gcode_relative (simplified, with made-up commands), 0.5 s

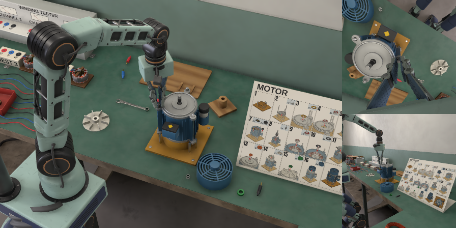R 400 -112 206, 0 0 -100, -77 64 0, 9. Camera -557 -752 1358, 58 36 -73, 51 -86 -2

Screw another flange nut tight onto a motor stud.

G91 G1 X0.1 Y0.6 Z1.2 A0.1 B-0.1 C-0.3 S20.2
